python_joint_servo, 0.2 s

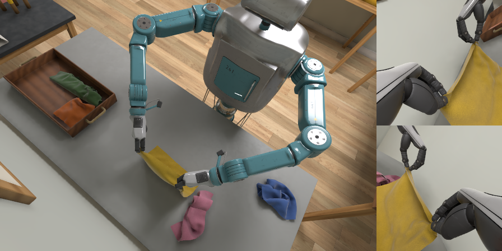R joints 95 38 -105 80 81 -16 12, 655 -128 989, 28 23 -93, 73 58 36, 0, tips 15 42 122, 21 55 124, 4 57 124. L joints 93 31 -102 71 95 -17 -4, 671 98 990, 27 -25 -93, -70 61 -36, 0, tips 16 -41 122, 21 -56 124, 4 -56 124. Torso joints 326. Base. Camera 856 143 1792, -44 -20 -87, -59 80 12
right.servo_j([1.651, 0.656, -1.835, 1.389, 1.414, -0.278, 0.213])
right.gripper.move(0.000)
right.move_thumb(0.015, 0.042, 0.122)
right.move_index(0.021, 0.055, 0.124)
right.move_middle(0.004, 0.057, 0.124)
left.servo_j([1.617, 0.547, -1.784, 1.247, 1.667, -0.302, -0.071])
left.gripper.move(0.000)
left.move_thumb(0.016, -0.041, 0.122)
left.move_index(0.021, -0.056, 0.124)
left.move_middle(0.004, -0.056, 0.124)
torso.move(0.326)
base.move(0.000, 0.000, 0.000)

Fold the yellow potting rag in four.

right.servo_j([1.594, 0.606, -1.829, 1.284, 1.437, -0.214, 0.163])
right.move_thumb(0.017, 0.049, 0.120)
right.move_index(0.021, 0.050, 0.122)
right.move_middle(0.004, 0.055, 0.123)
left.servo_j([1.477, 0.476, -1.598, 1.056, 1.851, -0.360, -0.437])
left.move_thumb(0.016, -0.047, 0.120)
left.move_index(0.020, -0.052, 0.123)
left.move_middle(0.004, -0.055, 0.123)
